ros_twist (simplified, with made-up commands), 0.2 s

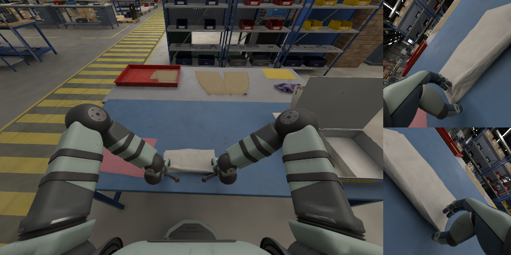R 415 -122 23, 0 0 -100, 100 0 0, 45, tips 13 10 105, 20 68 105, 5 68 105, -8 33 55. L 415 131 24, 1 1 -100, -100 0 -1, 45, tips 13 -10 104, 20 -68 105, 5 -68 105, -8 -33 56. Base. Head 0 49. Camera 133 0 684, 66 0 -75, 0 -100 0

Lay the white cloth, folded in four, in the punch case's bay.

right_twist: {linear: {x: -0.018, y: -0.001, z: 0.002}, angular: {x: 0.00, y: 0.00, z: 0.00}}
right_gripper: {position: 0.045}
right_thumb: {thumb_x: 0.000, thumb_y: 0.000, thumb_z: 0.000}
right_index: {index_x: 0.000, index_y: 0.000, index_z: 0.000}
right_middle: {middle_x: 0.000, middle_y: 0.000, middle_z: 0.000}
right_ring: {ring_x: 0.000, ring_y: 0.000, ring_z: 0.000}
left_twist: {linear: {x: -0.021, y: 0.001, z: 0.004}, angular: {x: 0.00, y: 0.00, z: 0.00}}
left_gripper: {position: 0.045}
left_thumb: {thumb_x: 0.000, thumb_y: 0.000, thumb_z: 0.000}
left_index: {index_x: 0.000, index_y: 0.000, index_z: 0.000}
left_middle: {middle_x: 0.000, middle_y: 0.000, middle_z: 0.000}
left_ring: {ring_x: 0.000, ring_y: 0.000, ring_z: 0.000}
cmd_vel: {linear: {x: 0.000, y: 0.000}, angular: {z: 0.00}}
head: {pan: 0.00, tilt: 0.00}
